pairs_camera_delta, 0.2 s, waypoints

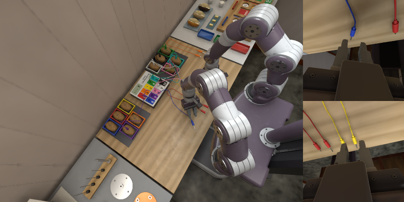R 367 -119 985, 28 49 83, 62 -75 24, 25. L 246 84 961, 25 78 58, 95 -32 1, 26. Base. Camera 1017, -12 -38 -92

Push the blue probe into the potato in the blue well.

R: position x=+1 y=+0 z=+0 rotation rx=+0.3 ry=-0.4 rz=-0.2 | L: position x=+7 y=+28 z=+18 rotation rx=+0.2 ry=+0.0 rz=-0.3 | base forward=+1 left=+0 turn_left=+0.0
